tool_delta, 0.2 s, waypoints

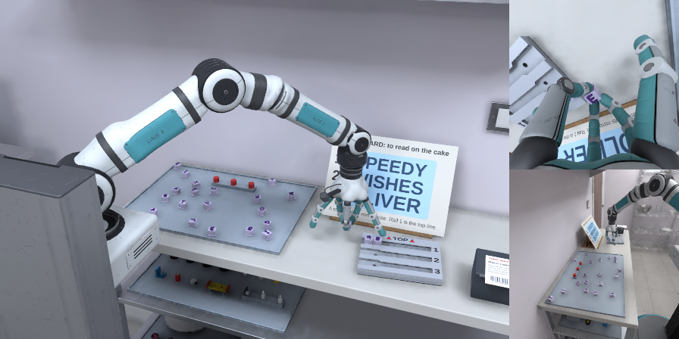R 240 793 1243, -1 100 0, 24 0 97, 18, tips 0 -17 146, 89 -29 145, 9 13 146, -10 14 146, -97 -32 142. Base. Camera 860, -1 45 89, 100 2 0

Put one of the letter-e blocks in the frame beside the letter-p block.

R476494506500499501485t500513493i500500500m495490494r505489493l498499499 B500500500
